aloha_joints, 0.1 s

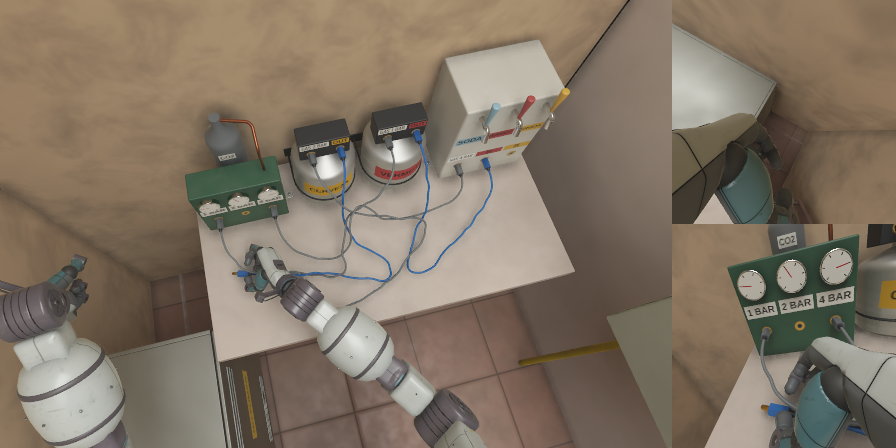R joints 32 14 -23 87 13 -49 67, 812 -68 23, 32 60 -73, 89 -47 0, 14, tips 24 34 133, 26 83 136, 9 55 93. L joints 61 12 -12 80 17 -107 143, 895 231 305, 68 -44 -58, 28 -58 77, 16, tips 24 -32 133, 25 -84 135, 9 -54 93. Torso joints 560. Base. Camera 395 -121 1243, 32 -18 -93, -50 -86 0
[1.066, 0.215, -0.203, 1.391, 0.304, -1.872, 2.489, 0.14, 0.024, -0.032, 0.133, 0.025, -0.084, 0.135, 0.009, -0.054, 0.093, 0.551, 0.248, -0.406, 1.524, 0.230, -0.864, 1.176, 0.12, 0.024, 0.034, 0.133, 0.026, 0.083, 0.136, 0.009, 0.055, 0.093, 0.560, 0.000, 0.000, 0.000]

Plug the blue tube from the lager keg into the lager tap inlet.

[1.066, 0.215, -0.204, 1.393, 0.304, -1.873, 2.490, 0.14, 0.024, -0.032, 0.133, 0.025, -0.084, 0.135, 0.009, -0.054, 0.093, 0.558, 0.233, -0.418, 1.474, 0.236, -0.821, 1.157, 0.12, 0.024, 0.034, 0.133, 0.026, 0.082, 0.136, 0.009, 0.055, 0.093, 0.560, 0.000, 0.000, 0.000]
